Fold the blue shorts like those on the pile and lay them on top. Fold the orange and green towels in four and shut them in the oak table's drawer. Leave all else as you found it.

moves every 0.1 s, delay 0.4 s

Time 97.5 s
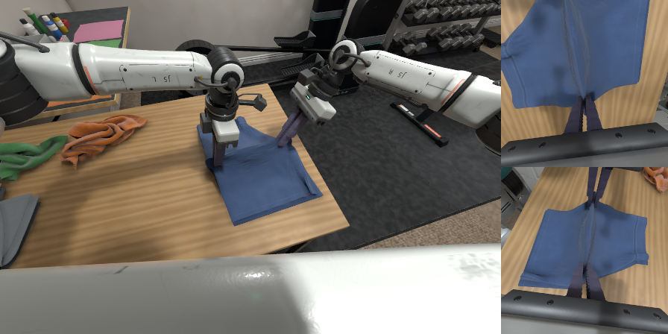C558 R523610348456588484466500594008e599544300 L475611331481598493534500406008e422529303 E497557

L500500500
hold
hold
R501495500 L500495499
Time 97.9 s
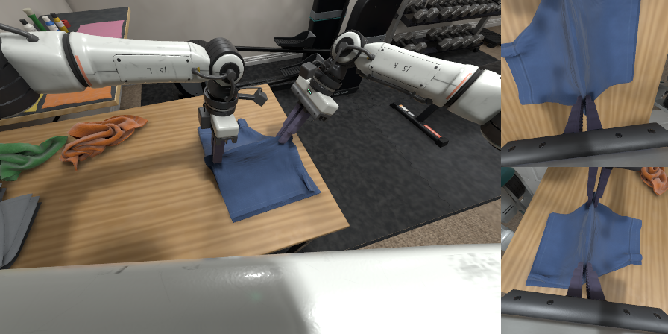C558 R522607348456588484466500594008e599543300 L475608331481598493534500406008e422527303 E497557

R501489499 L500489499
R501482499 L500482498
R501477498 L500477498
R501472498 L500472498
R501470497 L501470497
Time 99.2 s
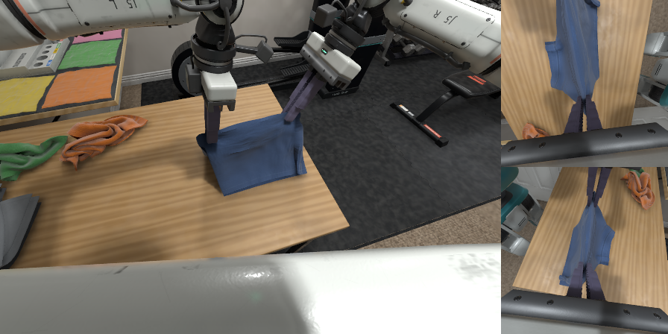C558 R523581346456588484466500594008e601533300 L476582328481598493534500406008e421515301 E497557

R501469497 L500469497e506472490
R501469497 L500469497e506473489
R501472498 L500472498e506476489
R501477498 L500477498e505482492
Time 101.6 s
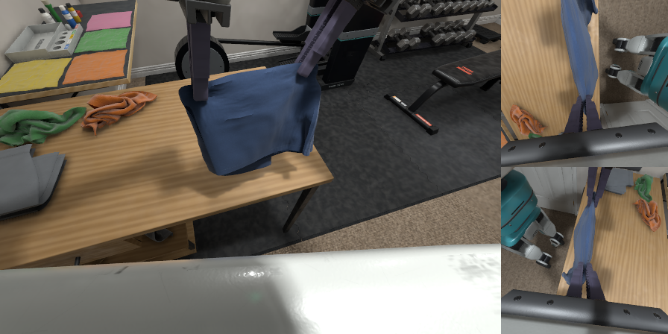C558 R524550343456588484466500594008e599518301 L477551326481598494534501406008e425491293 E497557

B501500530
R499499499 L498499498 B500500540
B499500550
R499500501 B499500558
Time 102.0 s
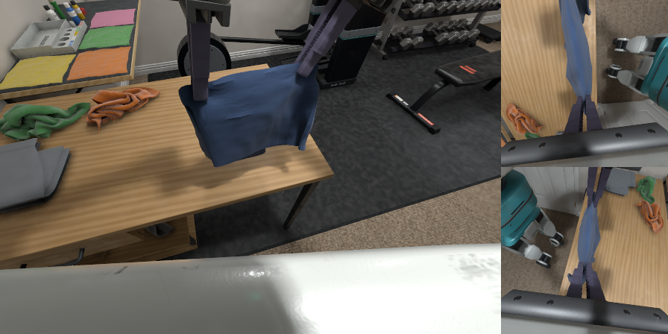C558 R524551343456588484466500594008e599518299 L477551326480598493534500406008e426491292 E497557

B499500564
B500500570
L499499500 B500500575
B500500578
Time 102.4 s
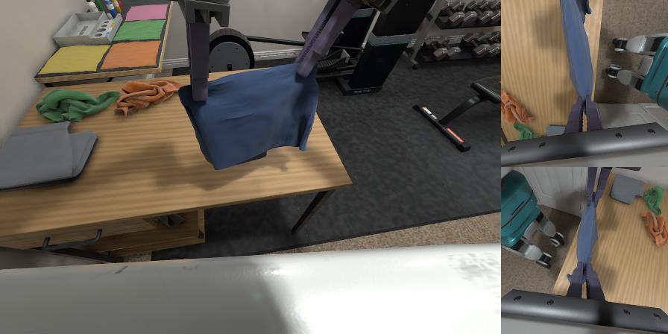C558 R524551343456588484466500594008e600518298 L476551326481598493534500406008e426491294 E497557

R499499499 B500500579
L499500499 B500500579
B500500577
B500500574
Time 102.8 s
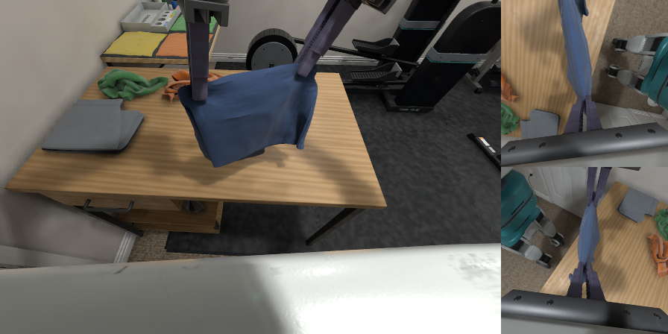C558 R524551344456588483465500594008e598518300 L476551326481598493534500406008e425491292 E497557

B500500570
B500500565
B500500557
R502500500 L501499500 B500500549
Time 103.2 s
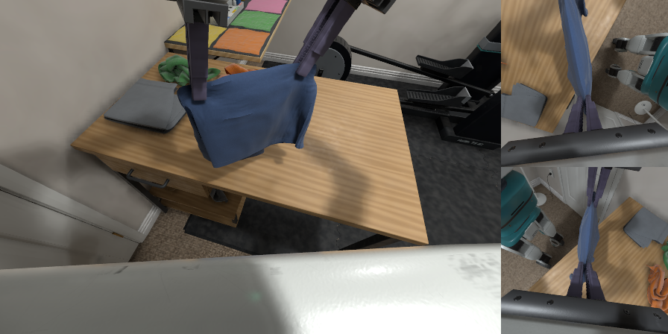C558 R523551343456588483466500594008e601518298 L476551326481598493534500406008e427491294 E497557

B500500540
B500500530
R501499500 B500500519
B500500509
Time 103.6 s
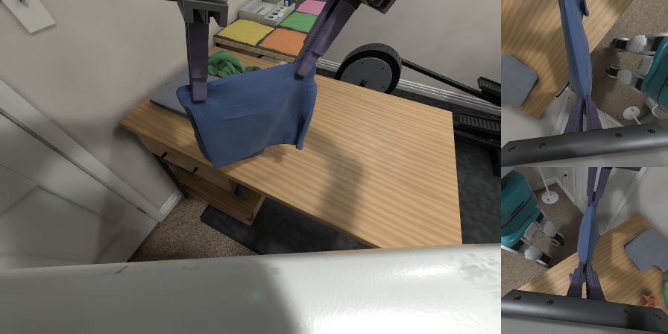C558 R523551343456588484466500594008e600518299 L476551326481598493534500406008e426491294 E497557

R502499500 L501500499 B506500500
B518500492
B533500486
L500501504 B546499482
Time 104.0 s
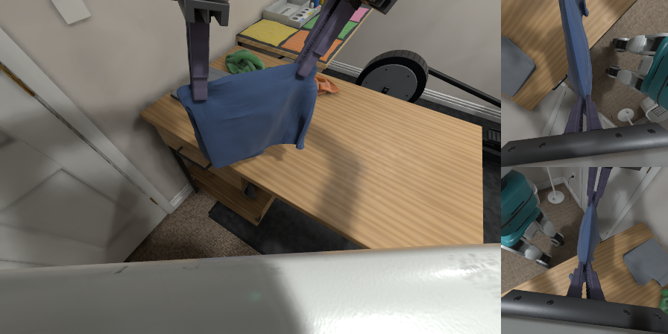C558 R524551343456588484466500594008e599518300 L476551326481598493534500406008e425491293 E497557

B555499479
B559499478
R501500500 B558499478
B553499479
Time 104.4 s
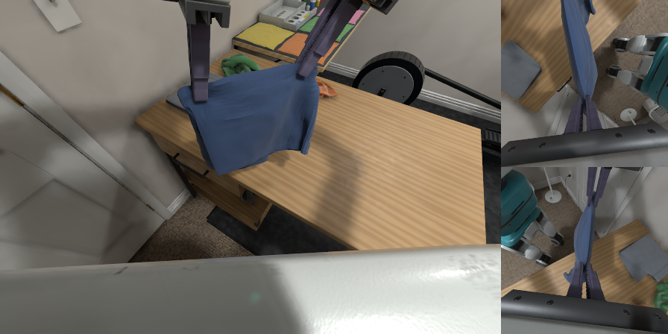C558 R524550343456588484466500594008e598518299 L477551326481598494534501406008e425491290 E497557

B545499482
B533499487
B518500493
hold
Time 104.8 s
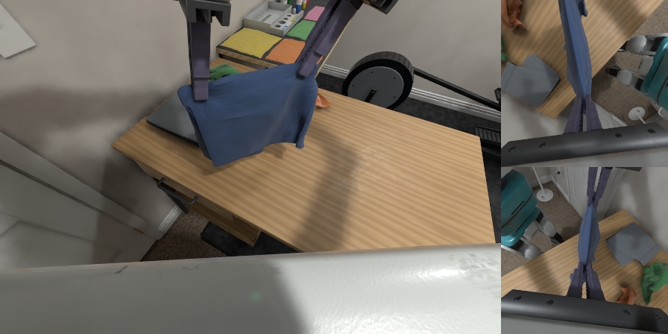C558 R524551343456588484466500594008e598518298 L477551326481598493534500406008e425491288 E497557

hold
hold
R500500501
hold
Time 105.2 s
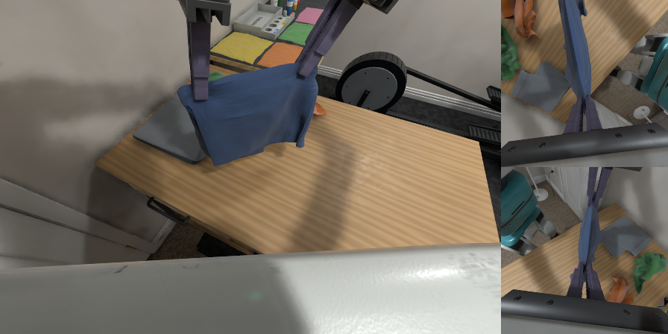C558 R524551343456588483466501594008e599518300 L477552326480598493534500406008e425491291 E497557

hold
hold
hold
R500500500 L500500500 E501500
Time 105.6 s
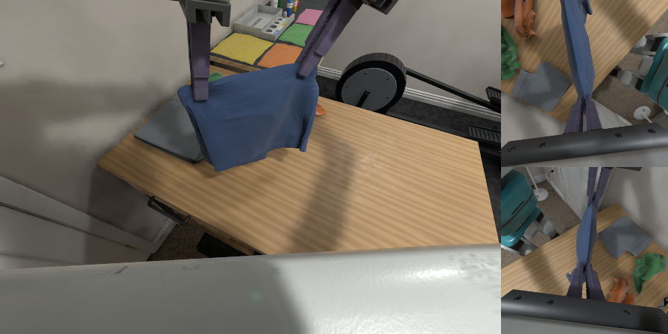C558 R524551343456588484466500594008e599518300 L477551326481598493534500406008e425491292 E497557

E513492
E535479
E554467
E556466
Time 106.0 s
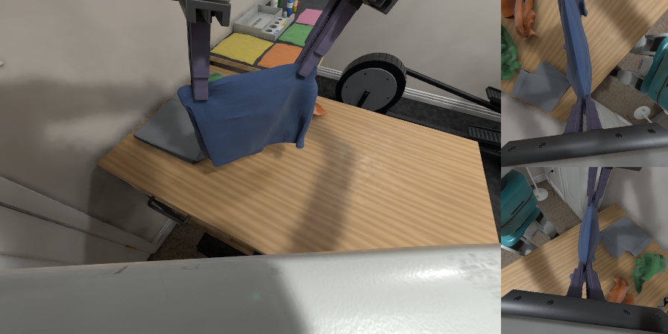C558 R524551343456588484466500594008e599518300 L477551326480598493534500406008e425491292 E497557

E539477
hold
hold
hold
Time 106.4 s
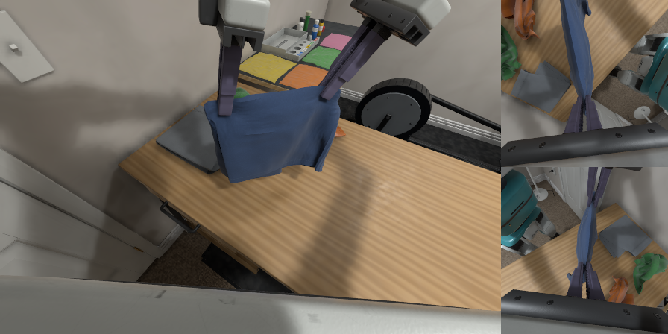C553 R540552337454588490480500598008e607519284 L490553327480598496520500402008e435492301 E506552

hold
hold
hold
hold
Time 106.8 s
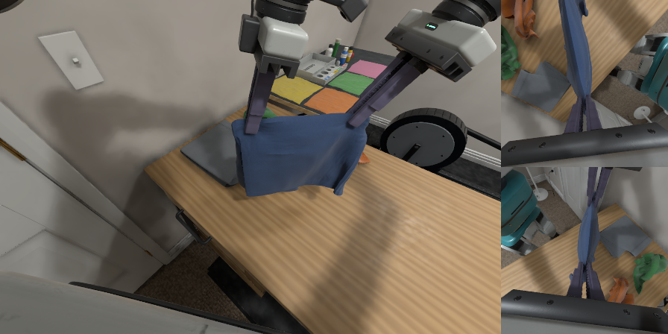C549 R550553332453588495490500599008e612520272 L500554327479598498510500401008e442493307 E511549

hold
hold
hold
hold
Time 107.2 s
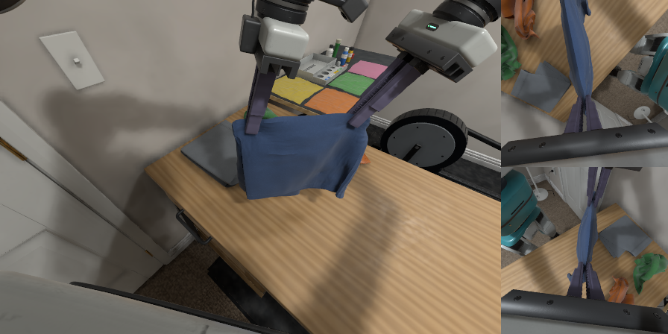C549 R550553332453588495490500599008e612520272 L500554326479598498510500400008e442493307 E511549

hold
hold
hold
hold
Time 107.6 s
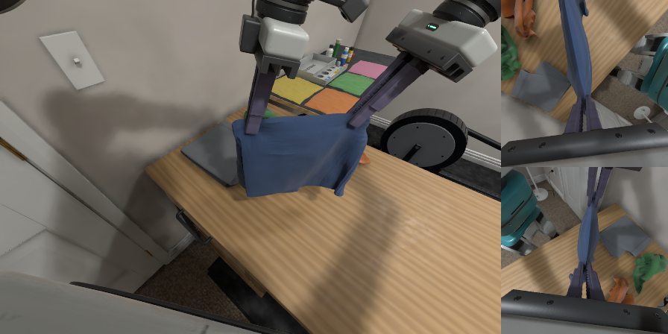C549 R550553332453588495490500599008e612520272 L500554326479598498510500400008e442493307 E511549

hold
hold
hold
hold
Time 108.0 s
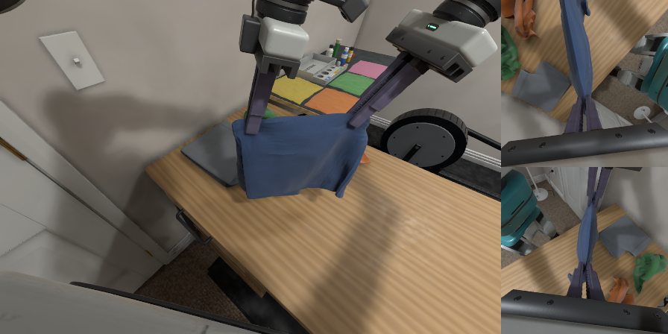C549 R550553332453588495490500599008e612520272 L500554326479598498510500400008e442493307 E511549

hold
hold
hold
hold
hold
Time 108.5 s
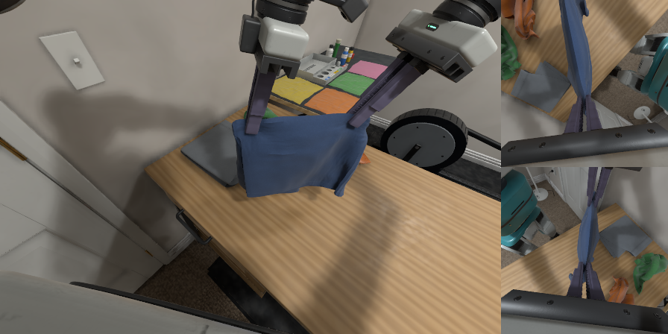C549 R550553332453588495490500599008e612520272 L500554327479598498510500400008e442493307 E511549

hold
hold
hold
hold
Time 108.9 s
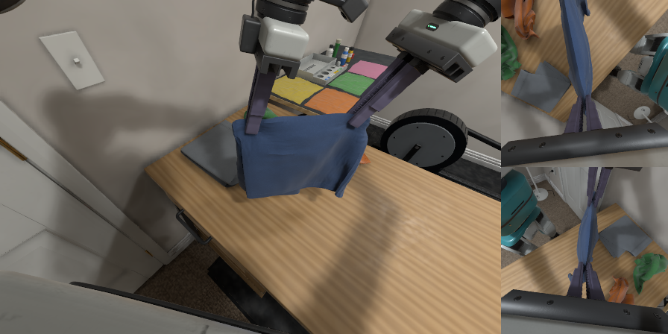C549 R550553332453588495490500599008e612520272 L500554326479598498510500400008e442493307 E511549

R498500504502501500500 L498500506502501500500
R496500508503503500500 L495500514503503500500
R494500513505505500500 L493499522505504500500
R492499518507506500500 L491499528507505500500
R490500520508507500500 L490499532509507500500
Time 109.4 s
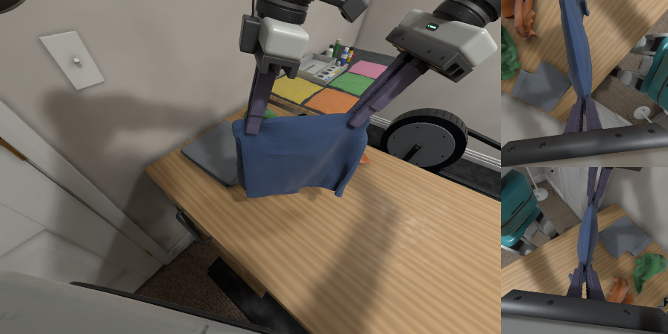C549 R550553332453588495490500600008e612520272 L500554327479598498510500400008e442493307 E511549

R489500522509507500500 L489499536509508500500
R488500523510508500500 L488499537510508500500
R488500524510508500500 L488499538510508500500
R488501523510508499500 L489499537510508500500
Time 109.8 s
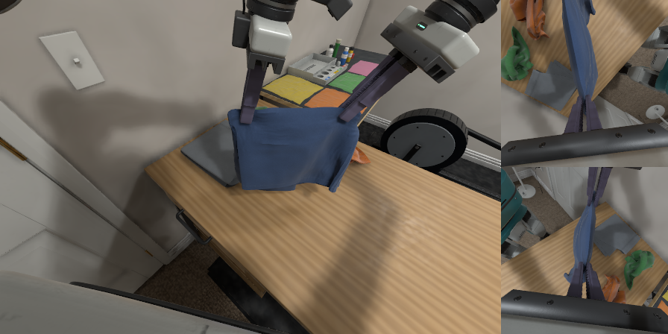C549 R546553339453588508499490599008e611520272 L496554339480597510501510401008e439494307 E511549

R488501523510508499500 L489500537510508499500
R488501523509508499500 L489501537510508498500
R488501523509508498500 L490501537510508498500
R487501524509508498500 L490501537510508498500e486504500
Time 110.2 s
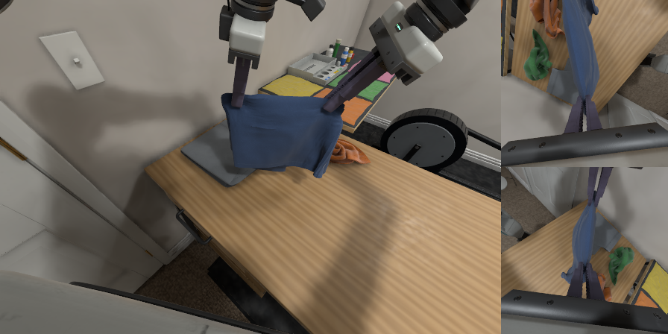C549 R541553348455586524509478597008e611520273 L491553353482595524491522403008e435495307 E511549

R487501524510508498500 L490501537510508498500e486504500
R487501523510508498500 L490501537509508498500
R487502522509508497500 L490503536509507497500
R487503523508508497500 L491503536509507497500
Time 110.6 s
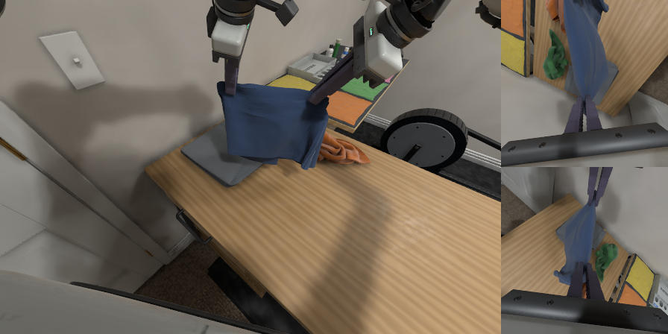C549 R536554359461583541520464591008e608520275 L487554369488591539480536409008e430497308 E511549

R486503524509508497500 L491503536510508497500
R487503523509508496500 L491504536509508496500
R486504523509508496500 L491504536509508496500
R486505523509508496500 L492504536509508496500
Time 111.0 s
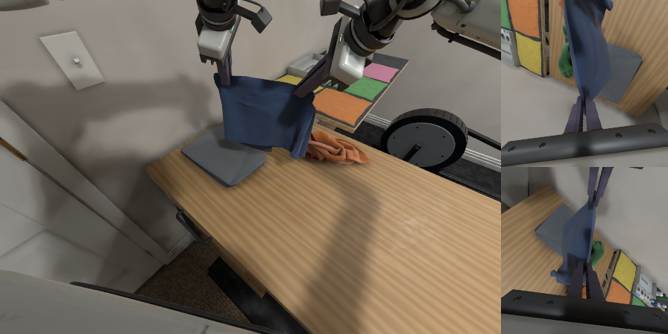C549 R530555369470578555528452583007e603519278 L482555385496586551472548417008e424501309 E511549

R486505523508508496500 L492504535509508496500
R486505523508508496500 L492505535509508495500
R486506523508507495500 L492506535509507495500
R486508523508507495500 L493507534508507495500
